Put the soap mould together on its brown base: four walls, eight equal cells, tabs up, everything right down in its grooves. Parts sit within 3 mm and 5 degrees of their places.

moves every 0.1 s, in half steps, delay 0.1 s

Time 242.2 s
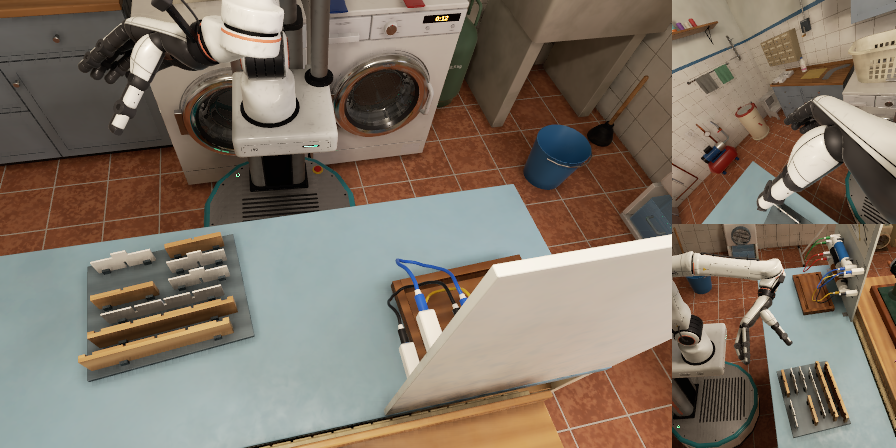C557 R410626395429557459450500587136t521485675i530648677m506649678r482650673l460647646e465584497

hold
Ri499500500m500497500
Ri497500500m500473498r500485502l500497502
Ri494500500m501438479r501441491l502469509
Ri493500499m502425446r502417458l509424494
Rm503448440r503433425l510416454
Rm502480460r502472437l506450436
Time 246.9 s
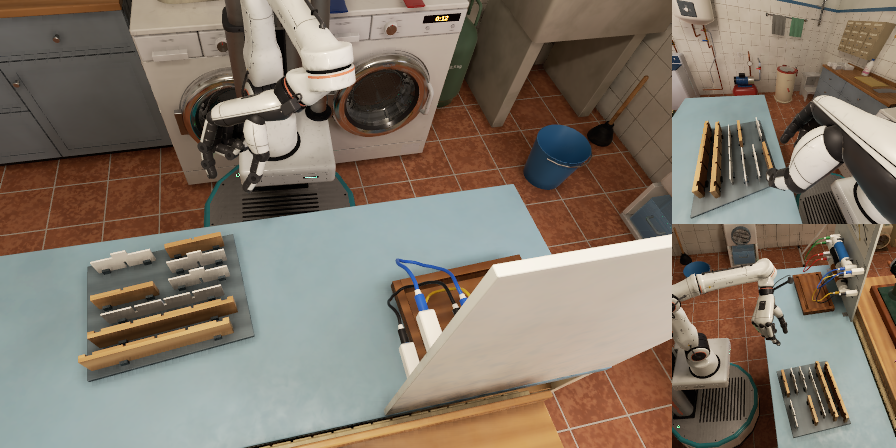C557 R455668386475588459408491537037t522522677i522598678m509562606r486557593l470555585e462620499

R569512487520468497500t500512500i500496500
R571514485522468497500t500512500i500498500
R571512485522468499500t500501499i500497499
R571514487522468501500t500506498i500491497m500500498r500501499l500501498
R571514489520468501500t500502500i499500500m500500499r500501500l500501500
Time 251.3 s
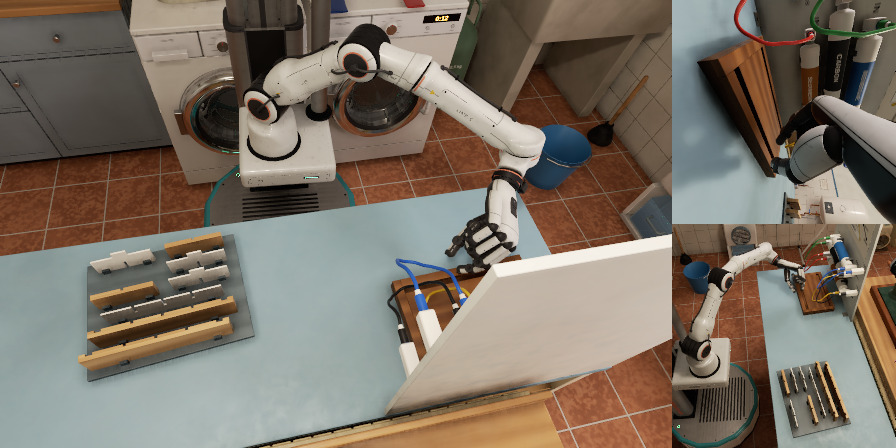C557 R581716366430566472522483404011t522543677i530589678m501562606r486557594l470556585e525650462

R496496502
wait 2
R498498502
hold
R498500502
R496504500
R496506498r499500500
R496506496
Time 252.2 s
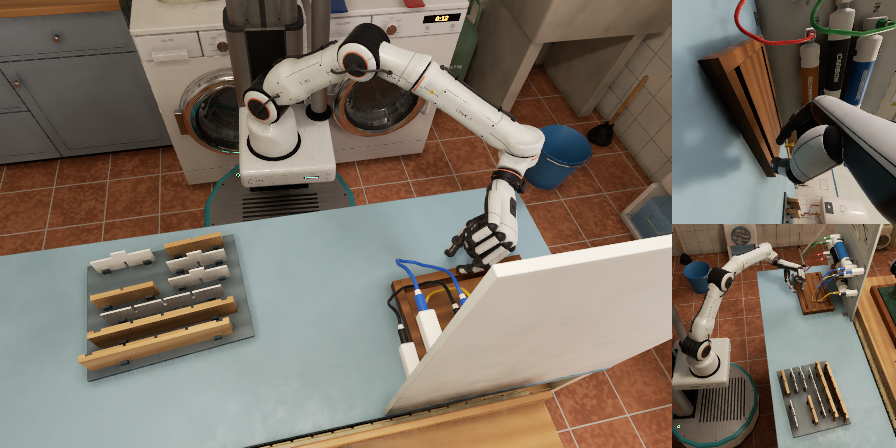C557 R581717366430566472522483404011t522543677i530589678m501562606r486557594l470556585e525649462

R496506496502500500500
R496506498
R496506498
R496508498
R496508498500498500500
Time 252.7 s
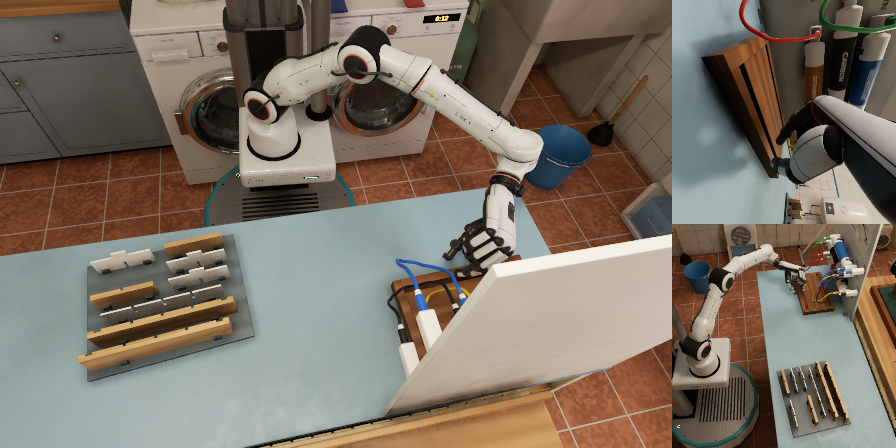C557 R580719365430566473522484404011t522543677i530589678m501562605r485557594l470556585e525650461

R496506498
R496504498
R496506500
R498506502
R498504502
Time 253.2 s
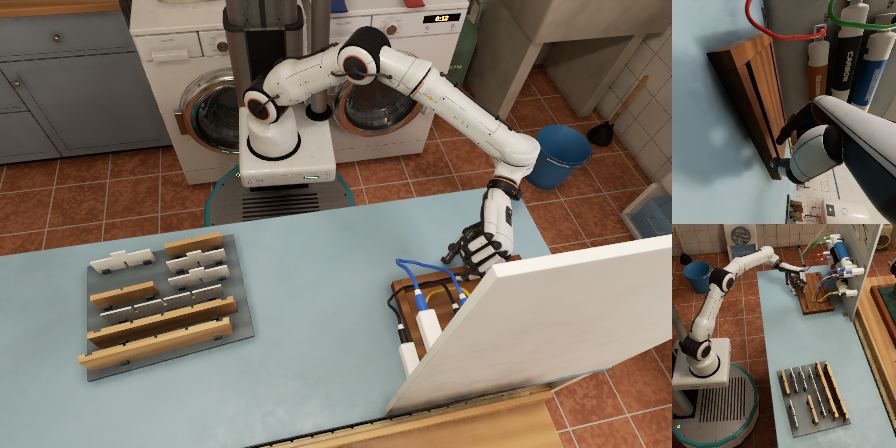C557 R579721364430566472523484404011t522543677i530589678m501562605r485557594l470556585e525650461

R498504502
R498506502
R498506502
R498506502
R498498502i498502500
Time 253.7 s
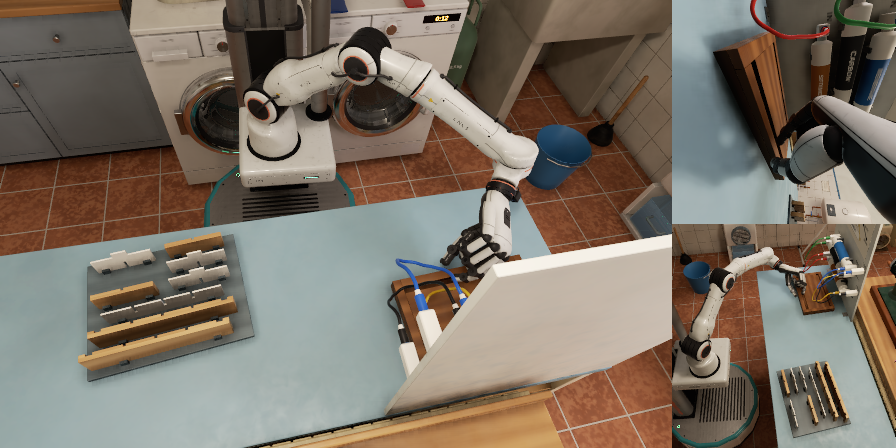C557 R579723364430566472523484404011t522543677i530589678m501562605r485557594l470556585e526651461

Ri497502500
Ri496502500
Ri499501500
Ri501501500
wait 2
R496498504i498502501
R494498510i497502501
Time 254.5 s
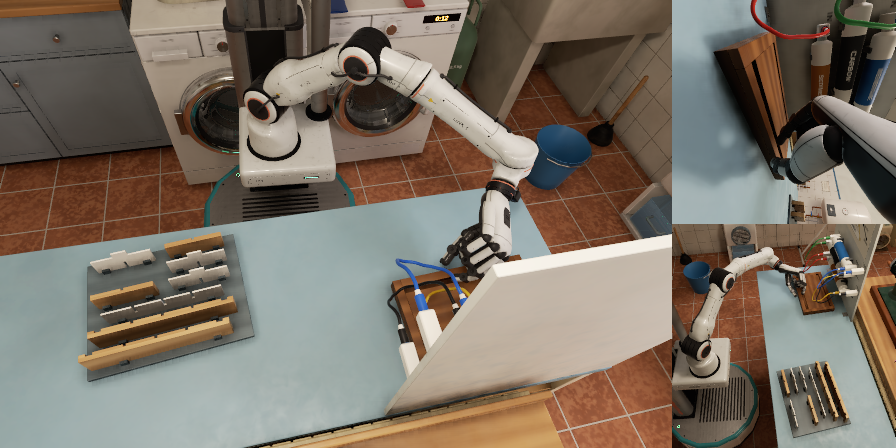C557 R579723365430566472523484404011t522543677i530589678m501562605r485557594l470556585e525651461

Ri496501500
Ri496500500
hold
R498498502i500499500r501500500
Ri501499499
R498500500
R498502498i499499500
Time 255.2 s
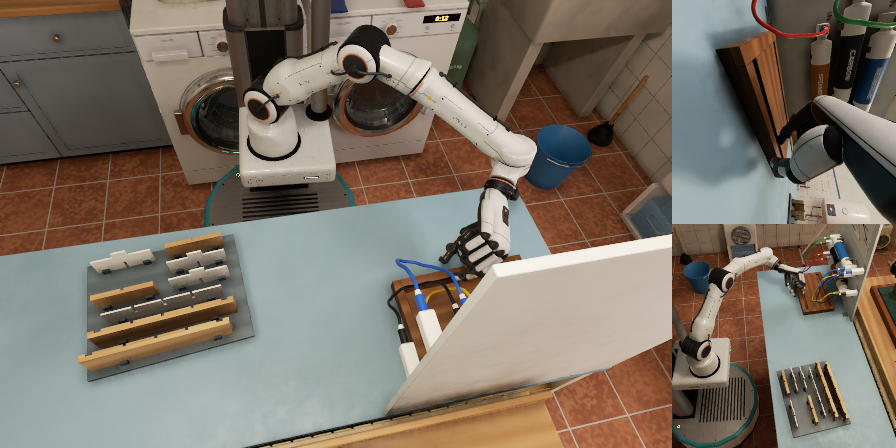C557 R579723366430566472523484404012t522543677i530591679m501561605r486557594l470556585e525650461

R498504498i497499500r499500500
R498502498i496499500
R498502498
Ri496499500
Ri495500500
R496502502i495500499
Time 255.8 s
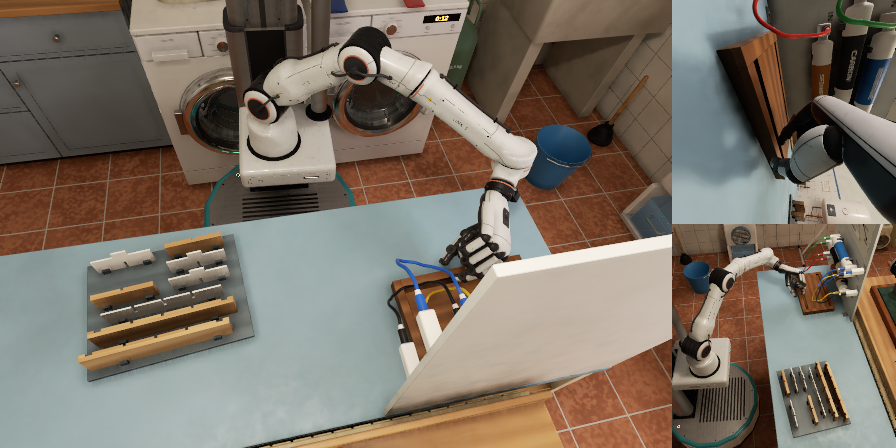C557 R579724365430566472523484404011t522543677i528589678m501561604r485557594l470556585e525651461

R496502502i495500499
R496502506i494499499
R494502508
R491500512
R489502514
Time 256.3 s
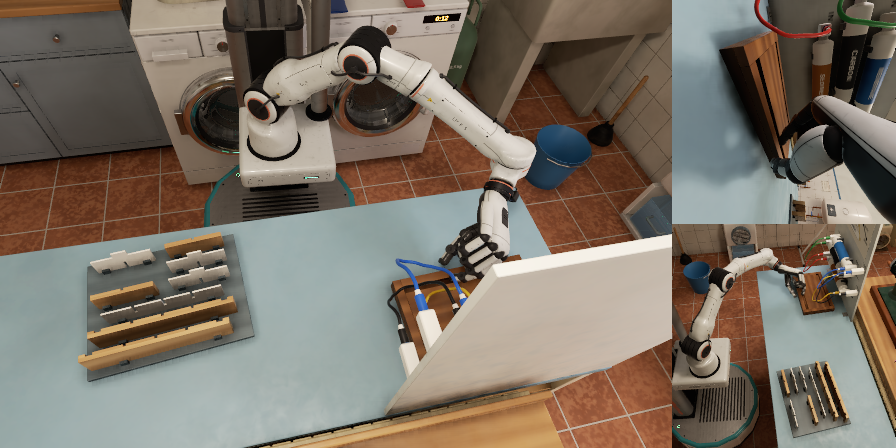C557 R579724365430566472523483404011t522543677i526591678m502560604r485557594l470556585e525650461

R489504516i495496499
R489504518
R489504520i496494499
R489504518m498501502
R489504516i497490498
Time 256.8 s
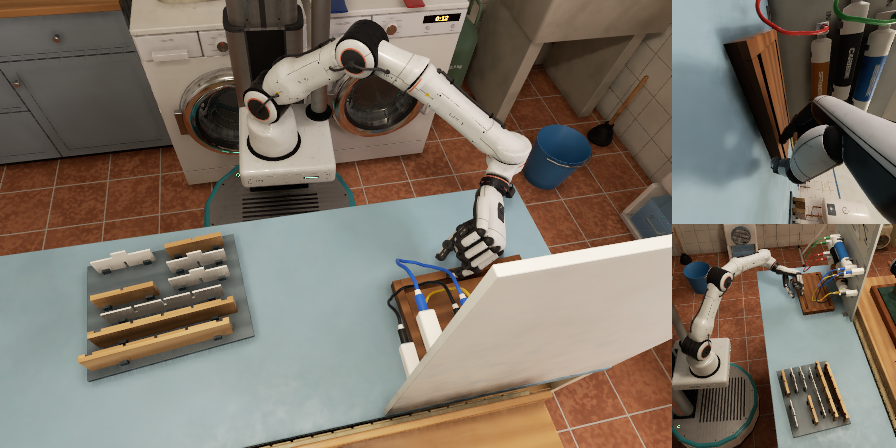C557 R578724368430566471523483404013t522543677i525595679m502560603r485557594l470556585e524647463

R489504512i497488497
Ri498486497m498502501
Ri498485496
Ri499485496m498501501
Ri499485496
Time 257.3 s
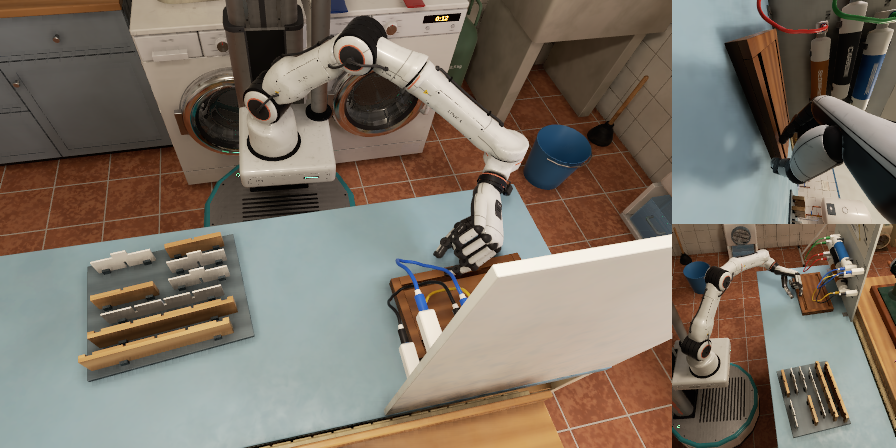C557 R576724370430566471523482404013t522543677i525595680m502559603r485557594l470556585e523646464

R496506506i499485496
R496506508i500484496
R493506512i500483496
R491506518
R487506523i500482495r501500500
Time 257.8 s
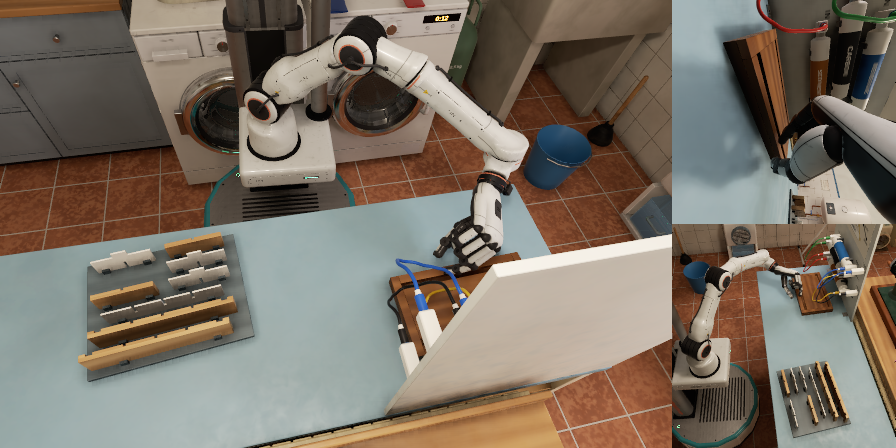C557 R576724371430566471523482404012t522543677i525594680m502559602r485557594l470556585e523646464

R485506529
R480506533i500482495
R478506535m498503503
R476506539i500483495m498502502
R476506541i500483495m499503503
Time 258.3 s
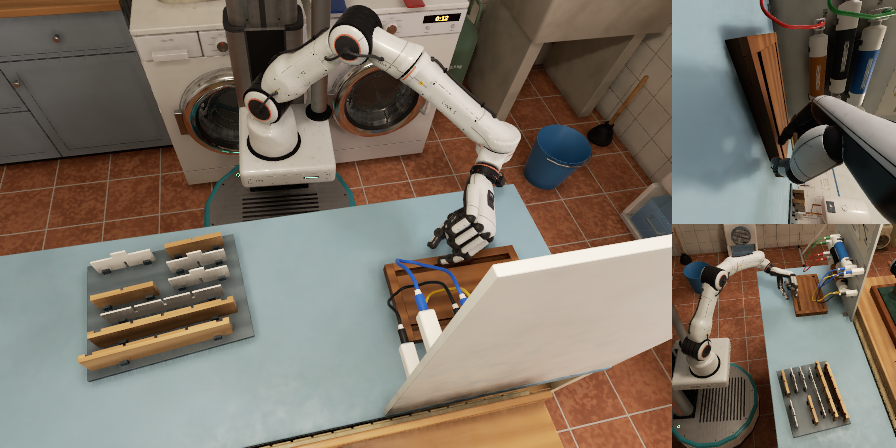C557 R573724377431566470524482405011t522543677i526591679m501559602r486557594l470556585e520642467

R478506543r499500500
R478506541m499501501
R476506541
R476506541
R476506541
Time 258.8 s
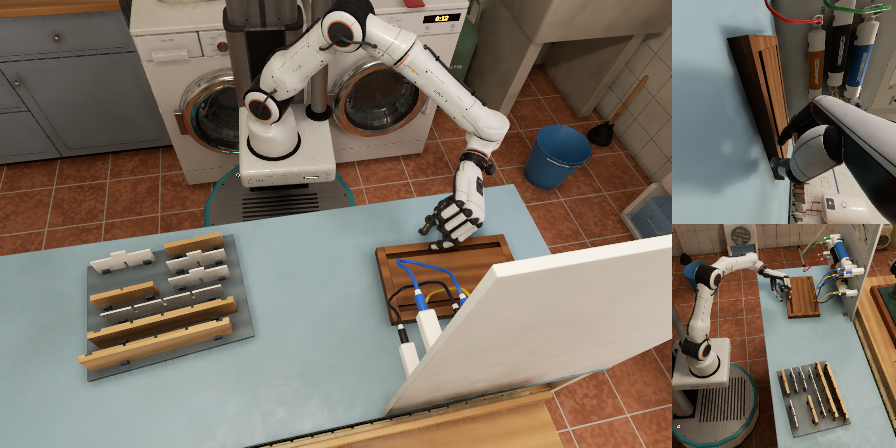C557 R569724387431566470524482405010t522543677i527589678m501559602r485557594l470556585e515638472

R476506541m499503503
R476506541m499502502
R476506543i499486496m499503503
R476506541m499501502
R476504539m499503503
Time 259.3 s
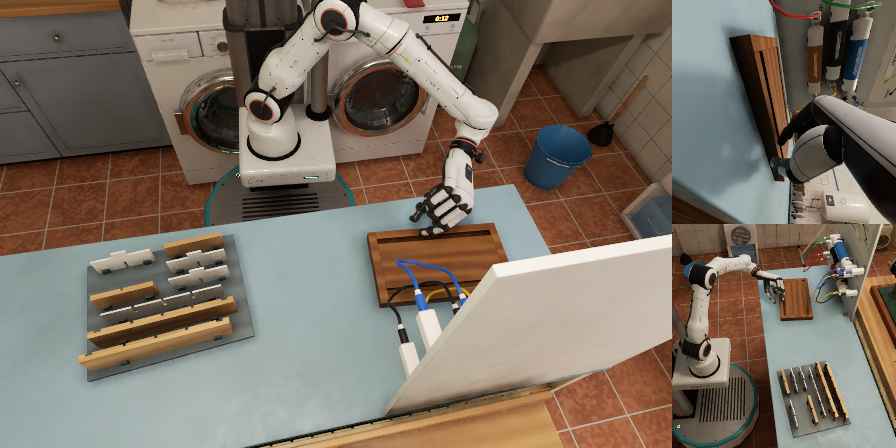C557 R564724397431566470524482405010t522543677i527589678m501559602r485557594l470556585e511634477

R478506537i499487496m499502502
R480506533m499503503
R483504527m499502502
R485506521m499503503r499500500
R487506515i499489497m499502502
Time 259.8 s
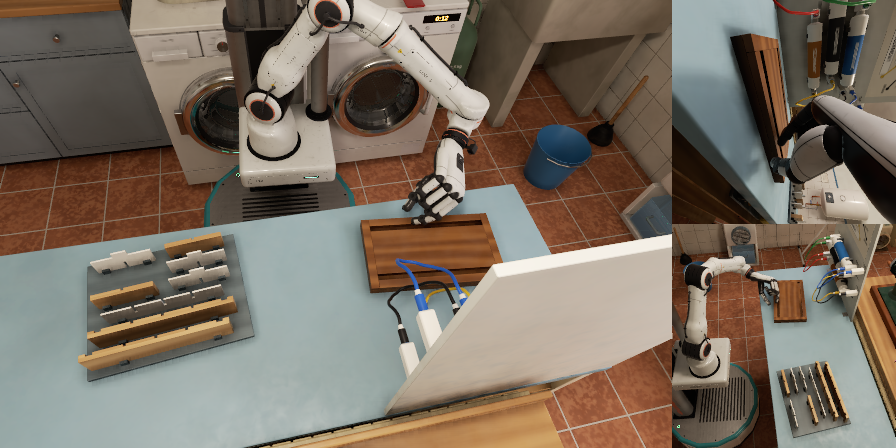C557 R561723404431566470524482405009t522543677i527588678m501559602r485557594l470556585e507631480

R491504512i498489497m499503503
R492504508i498489497m499501502r499500500
Rm499503503
Rm499502502r501500500
Ri498489497m499503503r501500500
R498494502500500500500t500503500i501496499m500503503
R494486504502502500500t500508498i503494498m500503501r500500498l501500498
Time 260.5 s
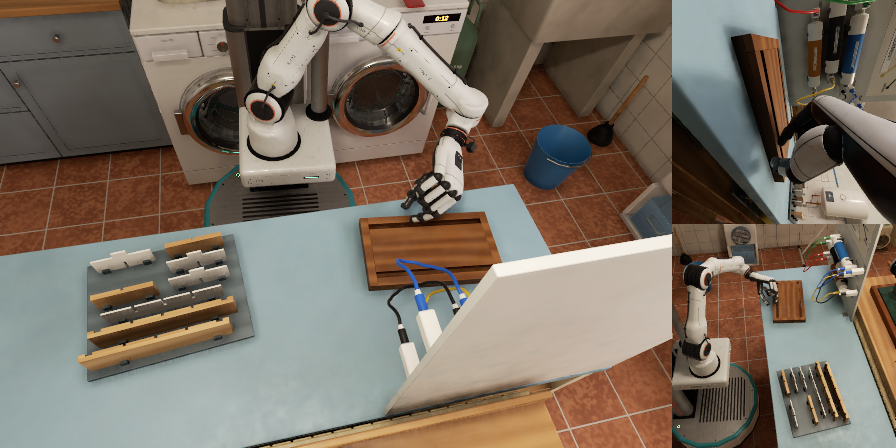C557 R560723406431566471523482404009t522543677i526589678m501559602r484557594l469556585e507630481

R488470501t501513496i505489496m500502499r499500496l501500496
R482450495t501517495i504481494m500500496r499500496
R471436485504500496500t502519493i503480493m500499495r500500496l501501496
R451438472506498494500t501515494m500499495r500501496l501501496
R432446459506498492500t498485505i495517505m499502507r500500505l501499504
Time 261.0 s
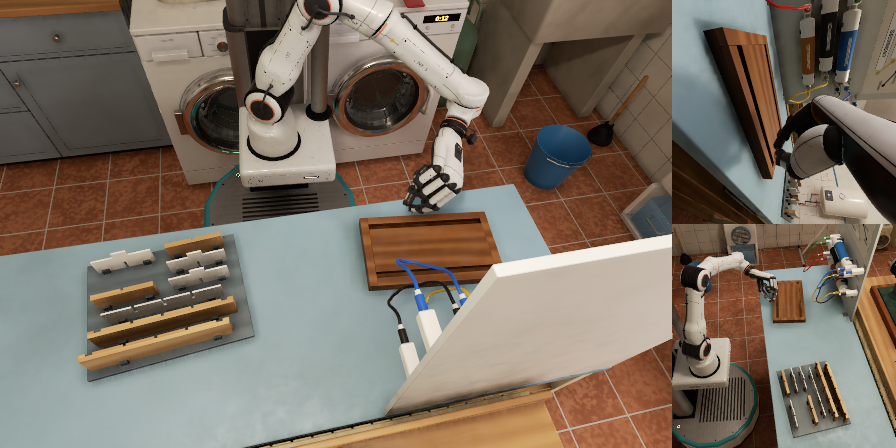C557 R556714405431567473523484404000t523560672i534573673m501560599r484557589l469557580e500627482

R418452450506498490500t499483505
R414460448506498490500
R408466446506498490500i498504501
R406470446506498490500m500500501
R404474446504498490500
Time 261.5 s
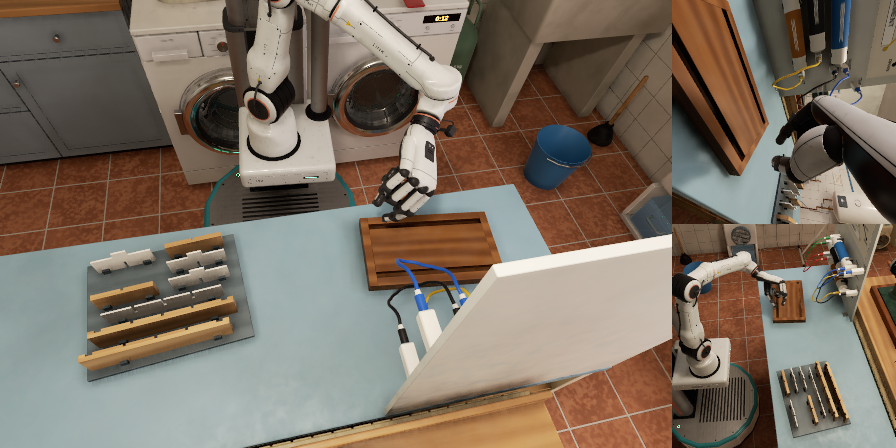C557 R538703393437574476523489403008t521546676i531590678m501562605r484557594l469555584e478620486

R406478446504498490500
R406482446504498490500
R404482444502498490500i499504499
R404486446502498490500t501511497i500493497m499500498r500501497l501500498
R402486446502496490500t502521494i502483494m500499495r500500496l501501496
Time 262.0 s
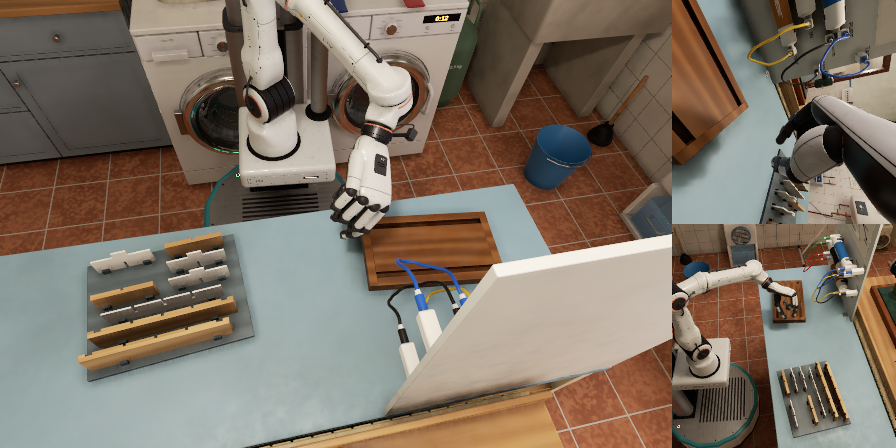C557 R510697377445582481524494403010t521545676i531591678m501561605r484557594l469555585e464619494

R402488448502496492500t503525491i503477492m500499495r500500496
R400490447500498492500m500499495r500501496l501501496
R402494448500498492500t500507497i499495498m500499495r501501496l501501497
R404494450500498492500t500498501i496504502m500500495r500501496l501501497
R400494449500498492500t499490503i495510503m500500495r500501496l501501497
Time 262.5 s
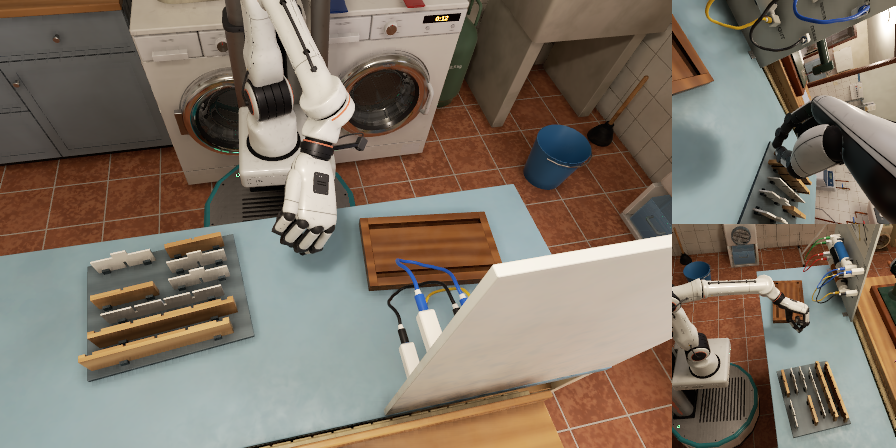C557 R484695363453587484526496403000t523564670i536575673m502560598r485557588l469557579e463620499

R402496452500498492500t499485505i496514504m500500495r500501496l500501497
R406500454500498494500t499491503i496508502m499501496r500501496l500501497
R408502456500498494500t501506498i498493498m499502499r500502498l501500499
R412502458500498494500t503520493i500479493m499502499
R414502460498498496500t502520493i500480493m500502499r500502498l501500499
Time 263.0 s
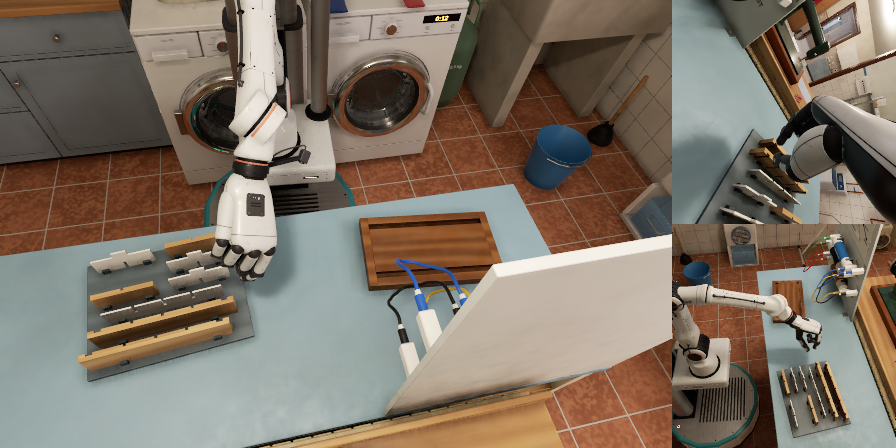C557 R461695351460590485527496404001t521552675i529588677m502561592r485559582l469559574e465619492

R414506462498498496500t501511496i499490496m500502498l500500498
R414508464498500494500t498482505i494514505m499499514r501497512l501497510
R410512462498500494500
R412516464498498496500i496509503
R421520470498498496500i500499500m498501503
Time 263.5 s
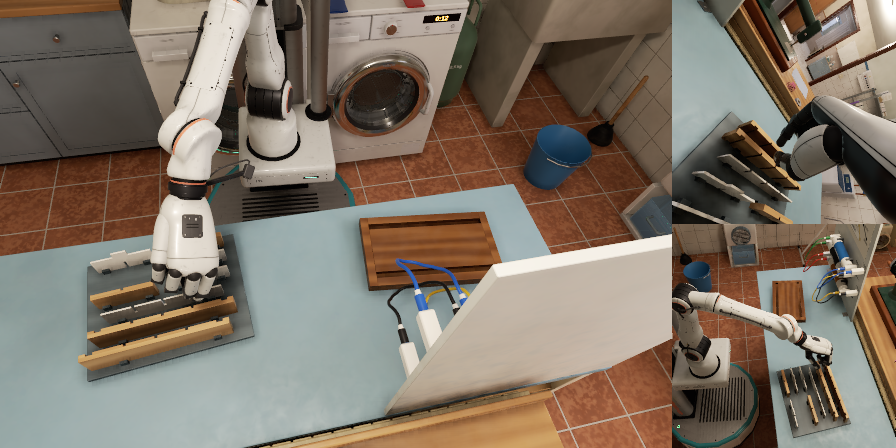C557 R438697340466593485528495404000t521555674i528586677m501561598r485558588l469556580e463620480

R441522479m498501502l500500501
R464520488498500500500i500497500
R486514495i500498500r499500500
hold
Rt501501500l501500500
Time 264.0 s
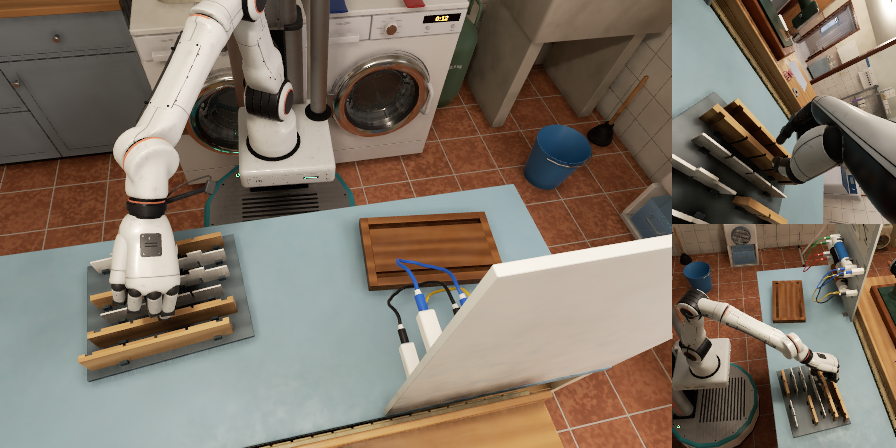C557 R421703334469594484529494405010t521544676i530591679m501560603r485557594l469556585e458622471

hold
Ri499498499
R500500502i500498499r499500500
hold
Ri500499500
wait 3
R502498502
R504498502i500499500
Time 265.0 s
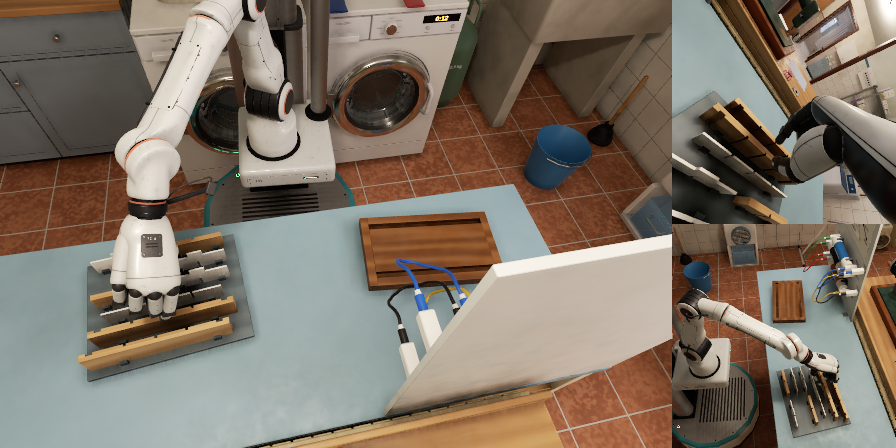C557 R421703334469594484529493405008t521545676i532590679m500560603r484557594l469556585e459622471

hold
hold
Rr499500500
hold
hold
hold
hold
hold
hold
Rl501500500
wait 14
Rt500502500i497501499m501502502
Ri497500499
Ri498501500
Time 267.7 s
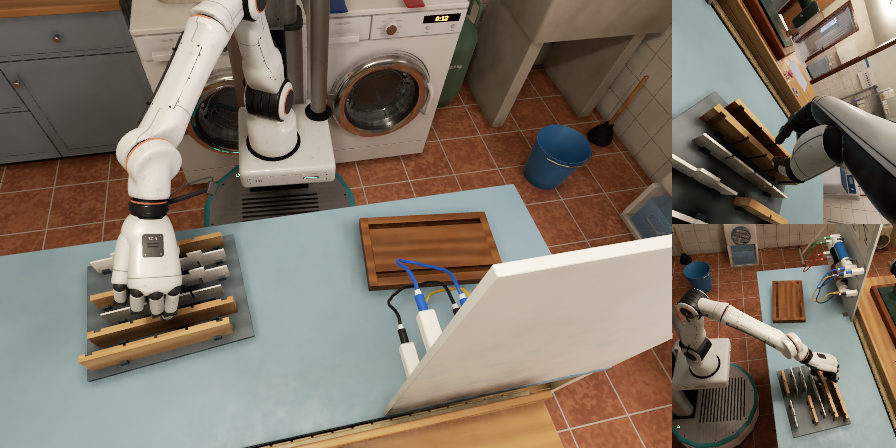C557 R422703334469594484529493405008t521545676i532590679m500560603r483557594l469556585e459622471

Ri499495500
Rt500505499i499500499m500501500r500500499l501500499
Rt499500500i499504499m500501502l501500500
Rt500499500i499499500
Ri499496501
Ri499495500
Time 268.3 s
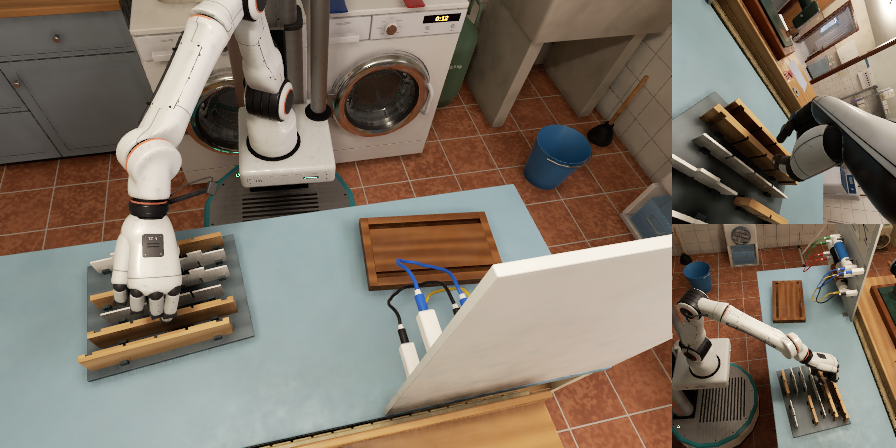C557 R422703334469594484529493405008t521548676i531594678m501561605r483557594l469556585e459622471

Ri499495499
Rt501511497i500493497m500501499r500501498l502500498
Rt502521494i502484494m500500496r500500496l502501496
Rt503526491i503479492m500499495r500500496
Rt502517493m500499495r500501496l501501496
